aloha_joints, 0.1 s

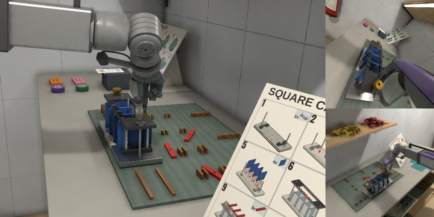R joints 15 85 119 38 -78 -83, 669 -44 943, 1 1 -100, 46 89 1, 20, tips 14 29 122, 23 63 122, 6 64 123, -8 29 64, -17 31 56. Torso joints 690. Base. Camera 343 -799 1229, 43 84 -32, 90 -44 4
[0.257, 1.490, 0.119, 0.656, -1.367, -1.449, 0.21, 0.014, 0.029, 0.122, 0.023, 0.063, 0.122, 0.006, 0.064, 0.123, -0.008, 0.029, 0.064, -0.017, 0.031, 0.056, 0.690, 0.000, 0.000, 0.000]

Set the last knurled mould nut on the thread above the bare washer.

[0.256, 1.482, 0.119, 0.657, -1.361, -1.454, 0.05, 0.016, 0.043, 0.118, 0.023, 0.056, 0.121, 0.006, 0.056, 0.120, -0.009, 0.028, 0.064, -0.017, 0.031, 0.057, 0.690, 0.000, 0.000, 0.000]
